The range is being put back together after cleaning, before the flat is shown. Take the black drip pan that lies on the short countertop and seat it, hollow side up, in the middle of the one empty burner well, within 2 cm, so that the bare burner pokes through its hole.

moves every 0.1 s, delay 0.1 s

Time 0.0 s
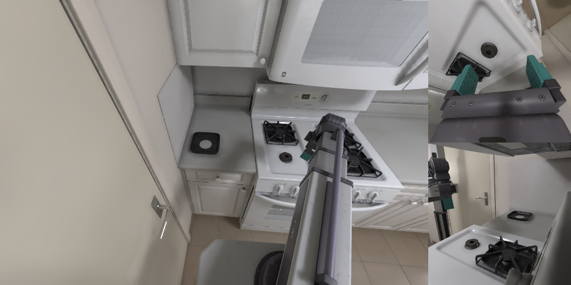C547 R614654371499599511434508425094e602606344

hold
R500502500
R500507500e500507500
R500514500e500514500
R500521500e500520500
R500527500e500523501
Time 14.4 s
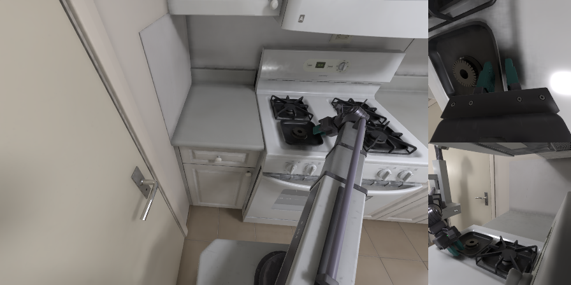C547 R634648399480587546596526492023e628606357

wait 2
R500499500
R500495500e500495500
R500488500e500488500
R500479500e500481500
R500473500e501477498
R500469500e501476498
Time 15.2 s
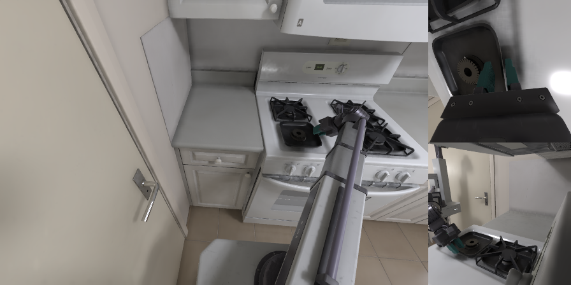C547 R634648399480586546596527492023e628606357

R500470500e501476498
R500472500e500477499
R500471500e500477500
R500472500e500477500
R500471500e500477500
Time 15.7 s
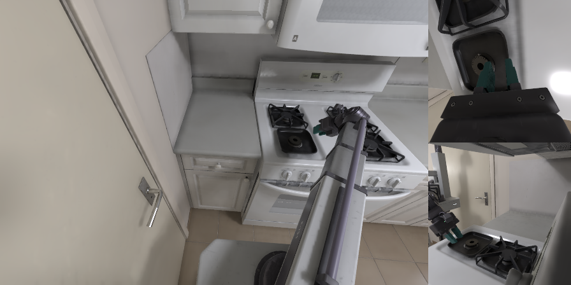C547 R634647399479586547596527493023e629606356

R500474500e500477501
R500480500e499478503
R500489500
hold
hold
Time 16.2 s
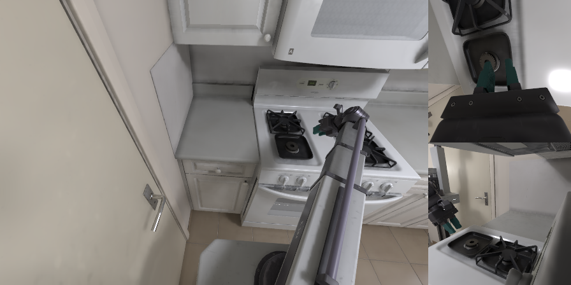C547 R634648399480587546596526492023e628606357

hold
hold
hold
hold
hold
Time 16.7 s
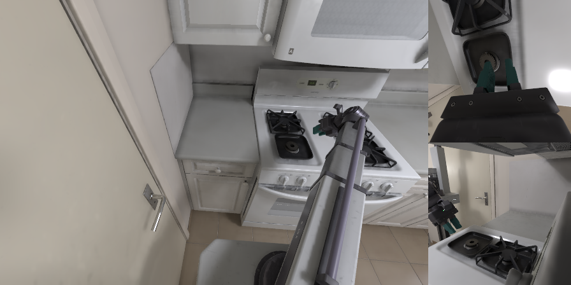C547 R634648399480587546596526492023e628606357

hold
hold
hold
hold
hold
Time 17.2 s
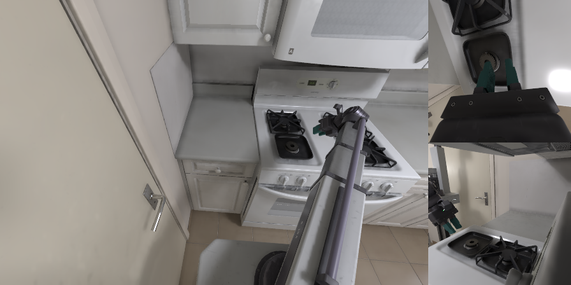C547 R634648399480587546596526492023e628606357

done
